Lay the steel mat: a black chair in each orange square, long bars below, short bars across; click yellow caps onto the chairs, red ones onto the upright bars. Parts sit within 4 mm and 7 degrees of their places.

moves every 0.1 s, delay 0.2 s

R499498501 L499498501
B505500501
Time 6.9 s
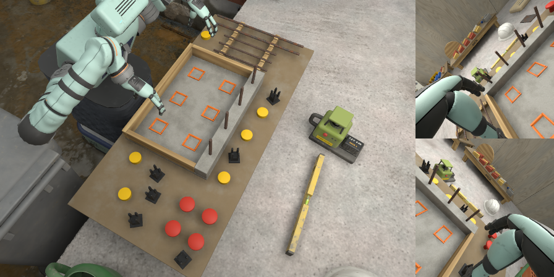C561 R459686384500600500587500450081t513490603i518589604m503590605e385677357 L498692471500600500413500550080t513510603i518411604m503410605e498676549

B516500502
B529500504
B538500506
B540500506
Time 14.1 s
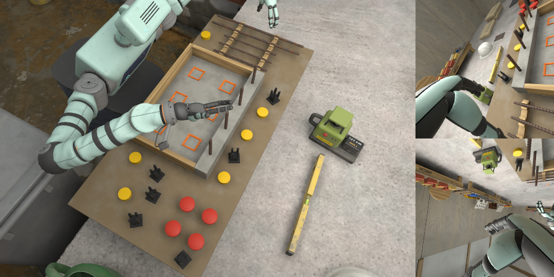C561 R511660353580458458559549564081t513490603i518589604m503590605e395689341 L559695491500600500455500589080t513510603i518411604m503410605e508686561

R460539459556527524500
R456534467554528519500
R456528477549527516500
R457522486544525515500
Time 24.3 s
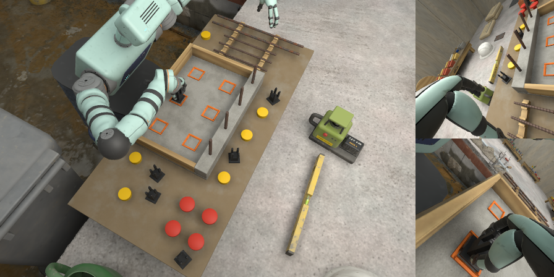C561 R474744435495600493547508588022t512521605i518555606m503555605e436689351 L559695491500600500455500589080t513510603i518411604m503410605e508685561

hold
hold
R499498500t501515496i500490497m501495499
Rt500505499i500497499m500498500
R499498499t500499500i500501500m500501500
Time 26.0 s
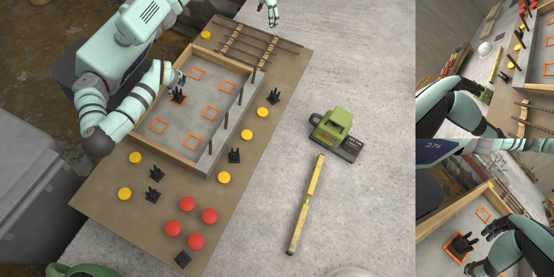C561 R474725425495600494547508588054t513506605i518573606m503572605e421683346 L559695491500600500455500589080t513510603i518411604m503410605e508685561

R488504448499503501500t500501500e455509490
R488506448499504501500i500499500
R487506448498504500500
R487506448498504500500
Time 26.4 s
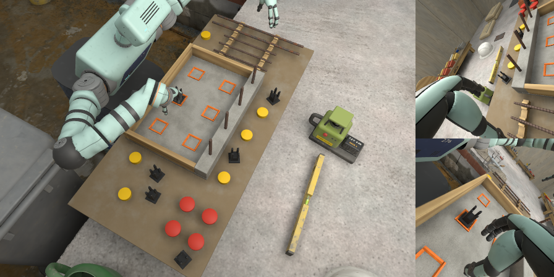C561 R470725402495600494552508585054t513506605i518573606m503572605e400688342 L559695491500600500455500589080t513510603i518411604m503410605e508686561

R487505448498504501500
R487504448498504501500
R488504448498503501500
R488505451499502501500
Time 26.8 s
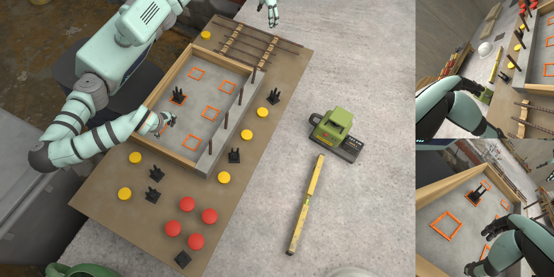C561 R464728379494600493557509582053t513507605i518572606m503572605e384691342 L559695491500600500455500589080t513510603i518411604m503410605e508686561

R489505455
R492505463499501500500
R494506473
R496507483
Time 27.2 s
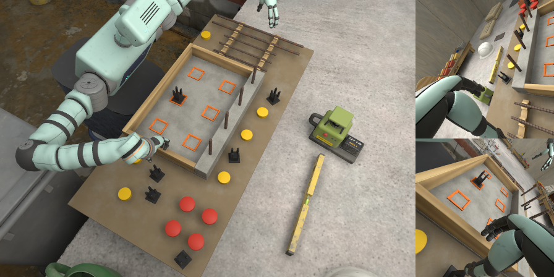C561 R460730358494600493559509580053t513507605i518572606m503572605e378692344 L559695491500600500455500589080t513510603i518411604m503410605e508686561

R497506491
hold
R499500500
hold
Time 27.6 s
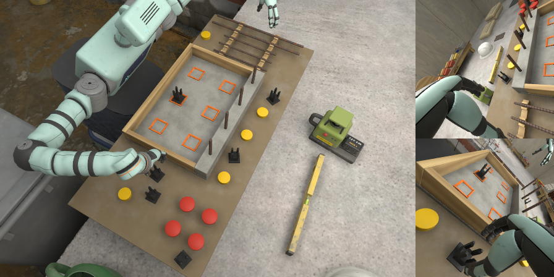C561 R458733352494600492559510580053t513507605i518572606m503572605e377692344 L559695491500600500455500589080t513510603i518411604m503410605e508686561

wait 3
R500498501
R500498502
hold
hold
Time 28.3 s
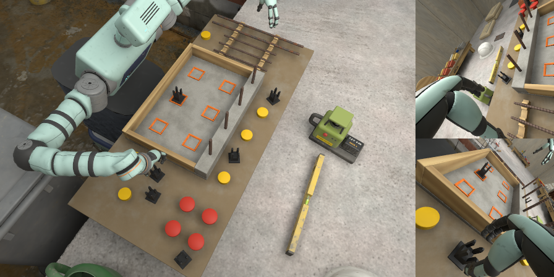C561 R458733352494599492559510580053t513507605i518572606m503572605e377692344 L559695491500600500455500589080t513510603i518411604m503410605e508686561

hold
R499503500499500500500t500504500i500497500m500495500
R499508500
R499514500t500504500i500497500m500495500
